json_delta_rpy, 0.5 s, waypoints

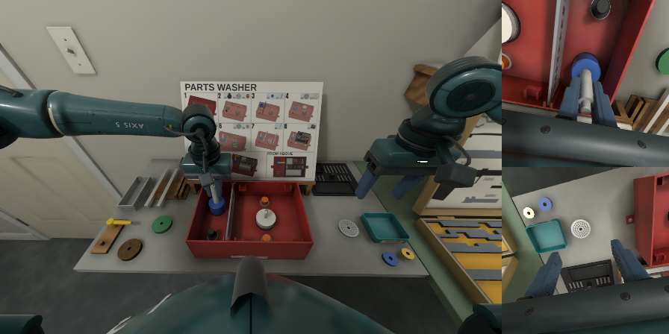R 338 -271 203, 1 -1 -100, 1 100 -1, 67. L 416 101 113, 0 0 -100, 2 100 0, 16. Base. Head 0 42. Camera 110 0 479, 74 0 -67, 0 -100 0

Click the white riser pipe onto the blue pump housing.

{"right": {"position": {"x": 1.8, "y": 0.3, "z": -0.1}, "rotation": {"roll": 0.0, "pitch": 0.1, "yaw": 0.0}}, "left": {"position": {"x": -0.2, "y": 0.1, "z": -2.0}, "rotation": {"roll": 0.0, "pitch": -0.1, "yaw": 0.0}, "grip": 0.00}, "base": {"forward": -0.1, "left": 0.1, "turn_left": 0.0}}
